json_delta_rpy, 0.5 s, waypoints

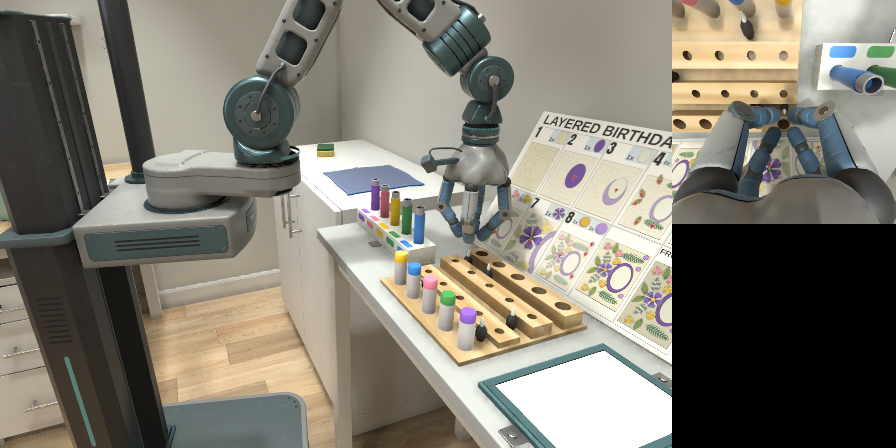R 571 -107 84, 0 0 -100, 52 86 0, 20, tips 0 -20 157, 19 0 157, 0 19 157, -19 0 157. Base. Camera 255 -813 406, 9 92 -38, 99 -11 -3

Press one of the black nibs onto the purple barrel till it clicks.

{"arm": {"position": {"x": 0.6, "y": 0.9, "z": -31.2}, "grip": 0.02, "thumb": {"thumb_x": 0.0, "thumb_y": 9.1, "thumb_z": 0.1}, "index": {"index_x": -7.3, "index_y": 0.0, "index_z": 0.1}, "middle": {"middle_x": 0.0, "middle_y": -8.6, "middle_z": 0.1}, "ring": {"ring_x": 8.6, "ring_y": 0.0, "ring_z": 0.1}}, "base": {"forward": 0.1, "left": 0.0, "turn_left": 0.0}}
